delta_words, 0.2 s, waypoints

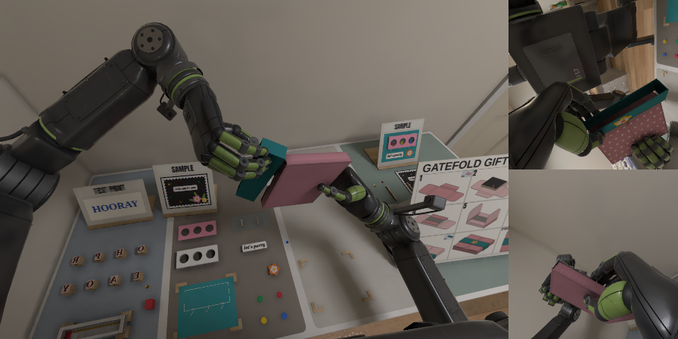R 126 329 251, -86 -42 -29, -23 -20 95, 14, tips 16 37 123, 20 66 125, 4 66 124, -13 65 122, -28 64 109. L 6 257 239, 89 46 -8, 16 -14 98, 19, tips 15 -28 124, 22 -62 125, 4 -62 125, -12 -61 121, -28 -59 109. Base. Head -7 49. Camera 1425, 0 76 65, 100 0 0

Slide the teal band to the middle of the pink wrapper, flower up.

R right 0 close 14t501523490i500481493m501496499r500497499l500499500 L right 3 down 2 near 4 tipnear 1 ccw 1 close 15t502476492i499513495m500506498r500504499l500500500 B500500500
